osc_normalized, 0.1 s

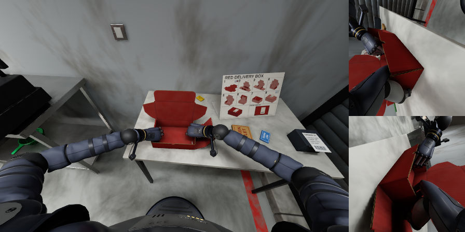R 527 -80 28, 52 2 -86, 5 100 6, 0, tips 12 35 108, 20 48 106, 6 46 60, -10 43 56, -22 42 51. L 510 150 24, 66 14 -73, -4 99 14, 11, tips 13 -39 123, 20 -64 124, 4 -66 124, -13 -65 121, -28 -68 110. Base. Camera 123 4 647, 66 4 -75, 6 -100 0

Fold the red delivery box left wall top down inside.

[0.000, 0.000, 0.000, 0.000, 0.000, 0.000, 1.00, 0.000, 0.000, 0.000, 0.000, 0.000, 0.000, 0.000, 0.000, 0.000, 0.000, 0.000, 0.000, 0.000, 0.000, 0.000, 0.000, 0.000, 0.000, 0.000, 0.000, 0.000, 1.00, 0.001, -0.008, -0.008, 0.000, 0.009, -0.010, 0.000, 0.012, -0.003, 0.006, 0.017, -0.001, 0.006, 0.016, -0.006, 0.000, 0.000, 0.000]
